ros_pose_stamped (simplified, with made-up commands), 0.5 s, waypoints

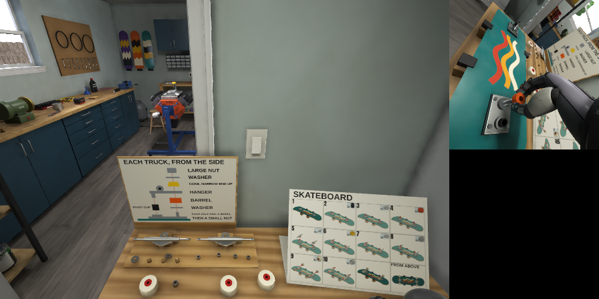R 352 -229 136, 0 0 -100, 51 86 0, 18, tips 13 23 104, 20 53 106, 5 54 105, -9 36 47. Base. Head 0 25. Camera 142 -3 675, 90 0 -43, 0 -100 0
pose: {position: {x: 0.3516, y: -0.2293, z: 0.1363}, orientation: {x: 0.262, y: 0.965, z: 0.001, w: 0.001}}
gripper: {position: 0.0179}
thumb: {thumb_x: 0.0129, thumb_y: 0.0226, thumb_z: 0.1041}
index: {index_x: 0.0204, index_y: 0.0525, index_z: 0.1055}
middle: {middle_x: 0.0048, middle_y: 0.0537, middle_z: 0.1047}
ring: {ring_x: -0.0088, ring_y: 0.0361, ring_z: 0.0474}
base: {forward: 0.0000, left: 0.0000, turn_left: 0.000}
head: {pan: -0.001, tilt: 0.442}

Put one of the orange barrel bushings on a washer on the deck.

pose: {position: {x: 0.3518, y: -0.2293, z: 0.1323}, orientation: {x: 0.262, y: 0.965, z: 0.005, w: -0.005}}
gripper: {position: 0.0027}
thumb: {thumb_x: 0.0135, thumb_y: 0.0301, thumb_z: 0.1023}
index: {index_x: 0.0197, index_y: 0.0487, index_z: 0.1044}
middle: {middle_x: 0.0047, middle_y: 0.0503, middle_z: 0.1033}
ring: {ring_x: -0.0088, ring_y: 0.0361, ring_z: 0.0475}
base: {forward: 0.0001, left: 0.0000, turn_left: 0.000}
